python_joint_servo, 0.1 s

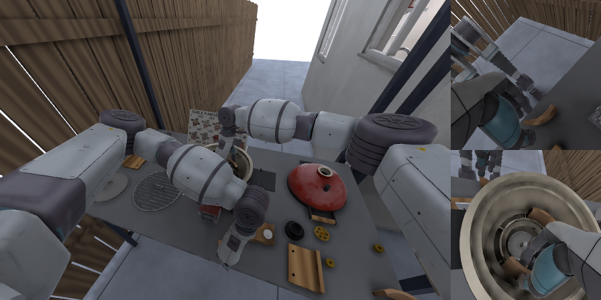R joints 106 7 -100 77 99 -76 -79, 698 144 189, 37 -24 -90, -74 50 -44, 9, tips 21 42 153, 34 71 154, 9 73 154. L joints 99 32 -109 131 84 -80 -96, 367 45 114, 31 -8 -95, 91 -26 32, 32, tips 21 -32 153, 34 -84 154, 9 -84 154. Torso joints 498. Base. Head 16 41. Camera 185 24 733, 72 21 -66, 28 -96 0
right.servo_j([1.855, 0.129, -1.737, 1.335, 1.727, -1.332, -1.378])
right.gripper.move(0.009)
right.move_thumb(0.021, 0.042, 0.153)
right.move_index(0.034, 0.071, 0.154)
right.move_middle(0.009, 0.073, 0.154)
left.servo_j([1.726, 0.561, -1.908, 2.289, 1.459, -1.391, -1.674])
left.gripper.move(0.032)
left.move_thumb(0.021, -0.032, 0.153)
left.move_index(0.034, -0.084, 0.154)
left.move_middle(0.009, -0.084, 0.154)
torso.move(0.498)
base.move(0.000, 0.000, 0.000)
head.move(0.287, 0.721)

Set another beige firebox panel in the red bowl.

right.servo_j([1.842, 0.130, -1.740, 1.333, 1.715, -1.322, -1.382])
right.gripper.move(0.000)
right.move_thumb(0.022, 0.055, 0.149)
right.move_index(0.033, 0.064, 0.152)
right.move_middle(0.008, 0.064, 0.149)
left.servo_j([1.725, 0.561, -1.909, 2.289, 1.459, -1.390, -1.674])
head.move(0.286, 0.721)
